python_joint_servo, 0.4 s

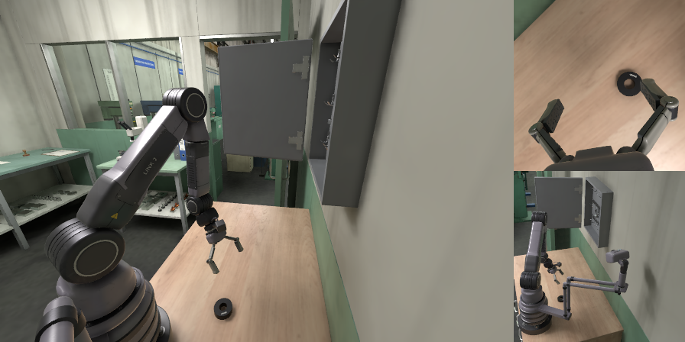R joints -15 42 142 -93 35 8, 285 -41 143, 12 -56 -82, -98 -19 -1, 92. Camera 42 -431 607, 63 69 -35, 74 -67 0
arm.servo_j([-0.267, 0.731, 2.487, -1.618, 0.615, 0.147])
arm.gripper.move(0.092)

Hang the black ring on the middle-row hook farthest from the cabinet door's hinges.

arm.servo_j([-0.274, 0.963, 2.534, -1.982, 0.572, 0.669])
